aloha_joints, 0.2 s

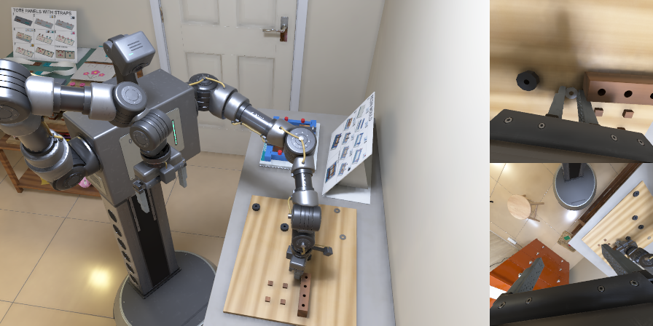R joints 161 17 -125 122 -43 52 -163, 364 -130 494, 0 0 -100, 0 100 0, 110. L joints 79 17 -109 67 -66 -1 -14, 584 191 26, 0 0 -100, 41 -91 0, 23. Torso joints 802. Base. Camera 1041 -512 1282, -52 52 -67, 71 70 -1
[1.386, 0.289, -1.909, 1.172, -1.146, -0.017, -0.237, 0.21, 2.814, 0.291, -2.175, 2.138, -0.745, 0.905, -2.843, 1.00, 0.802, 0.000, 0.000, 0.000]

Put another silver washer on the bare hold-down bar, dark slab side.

[1.393, 0.294, -1.905, 1.187, -1.153, -0.019, -0.230, 0.10, 2.814, 0.291, -2.175, 2.138, -0.745, 0.905, -2.842, 1.00, 0.802, 0.000, 0.000, 0.000]
